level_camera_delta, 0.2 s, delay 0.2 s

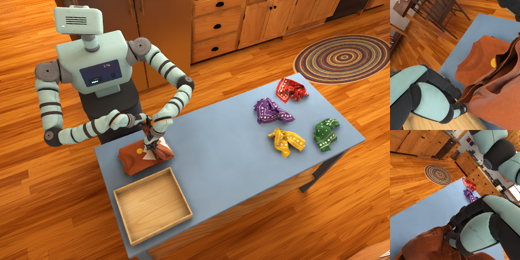R -222 1084 775, 19 97 13, 81 -23 53, 0, tips 14 36 102, 18 49 105, 4 48 104. L -161 1070 637, 23 97 3, 91 -23 34, 0, tips 12 -34 103, 18 -46 105, 3 -45 104. Base. Camera 2098, 2 82 57, 100 -3 0

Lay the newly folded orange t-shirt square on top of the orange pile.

R480510490504500494499t501512495i499490496m500497498 L476510488502500493500t501492497i499507497m500501499 B500500500
